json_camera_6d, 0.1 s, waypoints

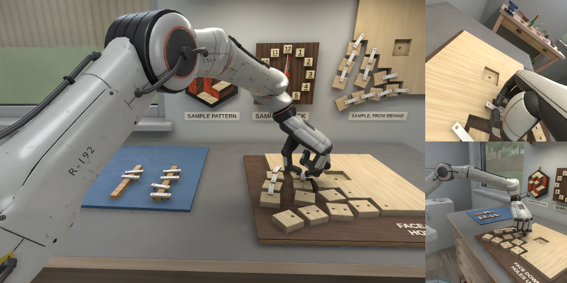R 267 104 775, -6 93 36, 96 15 -24, 0, tips 24 51 154, 26 81 157, 9 64 89, -14 61 80, -31 59 72. Base. Camera 389, -1 -95 -32
{"arm": {"position": [0.267, 0.104, 0.775], "rotation": [0.278, -0.327, 0.903, 0.959, 0.155, -0.239], "gripper": 0.000, "thumb": [0.024, 0.051, 0.154], "index": [0.026, 0.081, 0.157], "middle": [0.009, 0.064, 0.089], "ring": [-0.014, 0.061, 0.080], "little": [-0.031, 0.059, 0.072]}, "base": [0.000, 0.000, 0.000]}

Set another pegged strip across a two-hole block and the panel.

{"arm": {"position": [0.266, 0.108, 0.776], "rotation": [0.273, -0.327, 0.905, 0.961, 0.145, -0.238], "gripper": 0.000, "thumb": [0.025, 0.050, 0.154], "index": [0.026, 0.082, 0.157], "middle": [0.009, 0.064, 0.089], "ring": [-0.015, 0.061, 0.079], "little": [-0.030, 0.059, 0.073]}, "base": [0.000, 0.000, 0.000]}
